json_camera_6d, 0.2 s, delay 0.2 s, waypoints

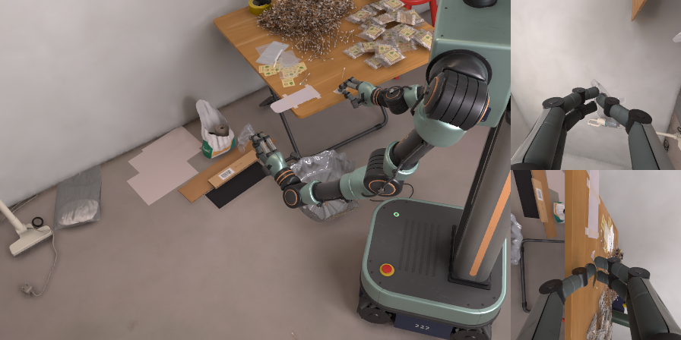R 315 -285 1893, -60 -26 75, -32 -79 -53, 0, tips 0 -8 145, 12 6 145, -12 6 145. L -1 -98 1654, -54 -74 40, -14 55 83, 0, tips 0 9 146, 12 -3 144, -12 -3 143. Camera 1853, -10 -66 -75
{"right": {"position": [0.315, -0.285, 1.893], "rotation": [-0.728, 0.561, -0.393, -0.323, -0.787, -0.525], "gripper": 0.000, "thumb": [0.000, -0.008, 0.145], "index": [0.012, 0.006, 0.145], "middle": [-0.012, 0.006, 0.145]}, "left": {"position": [-0.001, -0.098, 1.654], "rotation": [0.828, -0.396, 0.398, -0.136, 0.547, 0.826], "gripper": 0.000, "thumb": [0.000, 0.009, 0.146], "index": [0.012, -0.003, 0.144], "middle": [-0.012, -0.003, 0.143]}}

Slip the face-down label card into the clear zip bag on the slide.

{"right": {"position": [0.294, -0.306, 1.900], "rotation": [-0.723, 0.564, -0.399, -0.327, -0.788, -0.522], "gripper": 0.000, "thumb": [0.000, -0.007, 0.144], "index": [0.012, 0.004, 0.144], "middle": [-0.012, 0.005, 0.144]}, "left": {"position": [-0.002, -0.098, 1.654], "rotation": [0.828, -0.396, 0.398, -0.135, 0.546, 0.826], "gripper": 0.000, "thumb": [0.000, 0.007, 0.145], "index": [0.012, -0.002, 0.143], "middle": [-0.012, -0.002, 0.143]}}
